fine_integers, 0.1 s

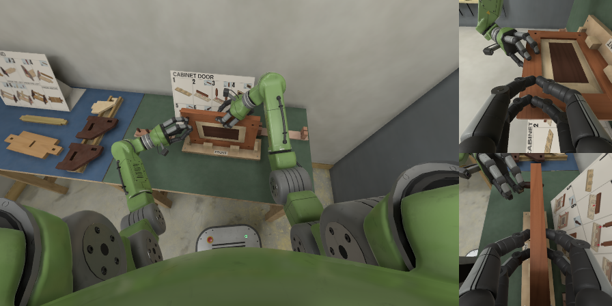R 565 -11 241, 16 63 -76, 97 -22 2, 15, tips 19 -12 145, 18 19 146, -18 19 146, -18 -12 145. L 548 131 230, 39 -92 0, 0 0 -100, 0, tips 19 7 146, 18 -6 147, -18 -11 147, -18 1 142. Base. Head -5 62. Camera 97 -5 815, 47 -4 -88, -8 -100 0
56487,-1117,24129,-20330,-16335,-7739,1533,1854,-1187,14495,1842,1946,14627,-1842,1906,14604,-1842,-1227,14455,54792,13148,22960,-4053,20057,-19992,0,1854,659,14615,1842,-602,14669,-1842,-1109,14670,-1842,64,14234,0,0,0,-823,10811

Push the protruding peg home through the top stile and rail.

55492,-798,23456,-20196,-16365,-7489,46,1838,1755,12613,1742,-2966,11405,-1942,-2909,11385,-1942,2741,11590,55796,13000,23390,-4077,19978,-19980,0,1855,269,14521,1842,-124,14499,-1842,-619,14481,-1842,247,14453,3,-4,-2,-815,10811
